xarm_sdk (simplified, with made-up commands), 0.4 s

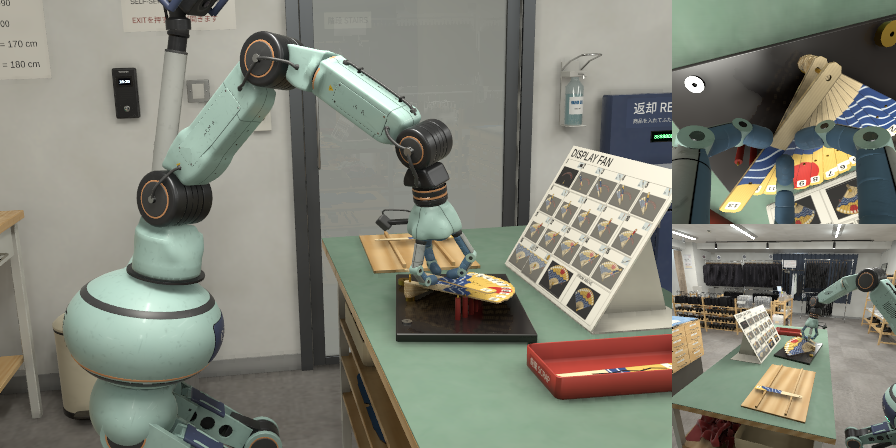R 450 -325 72, 14 10 -98, 80 57 18, 23, tips 0 -20 132, 16 10 132, -16 10 132. Base. Camera 115 -1495 452, 12 97 -22, 99 -13 -3
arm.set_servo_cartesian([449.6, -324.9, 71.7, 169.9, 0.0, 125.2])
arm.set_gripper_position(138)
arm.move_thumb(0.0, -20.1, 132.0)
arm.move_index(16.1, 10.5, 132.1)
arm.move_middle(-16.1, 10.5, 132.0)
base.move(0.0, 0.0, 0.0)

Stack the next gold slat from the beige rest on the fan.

arm.set_servo_cartesian([449.9, -324.6, 68.7, 170.1, 0.1, 125.3])
arm.set_gripper_position(50)
arm.move_thumb(0.0, -17.5, 130.9)
arm.move_index(14.4, 8.6, 130.8)
arm.move_middle(-14.0, 8.3, 130.6)
base.move(0.1, -0.2, 0.0)
